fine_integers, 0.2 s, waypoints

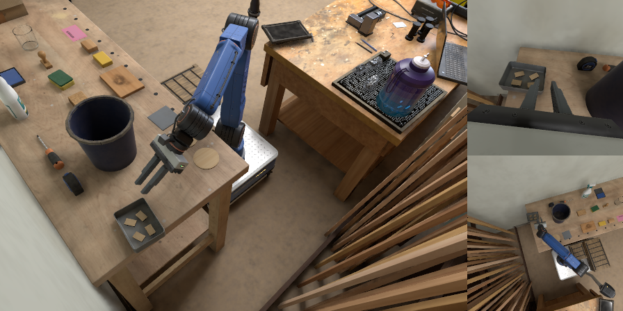R 476 -670 106, -8 -75 -66, -100 10 1, 30. Camera 1015 -860 1028, -39 44 -81, 68 73 7
47586,-67005,10564,16182,-17796,7289,3005

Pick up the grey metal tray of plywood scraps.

47016,-67950,10039,16116,-17768,7265,3005
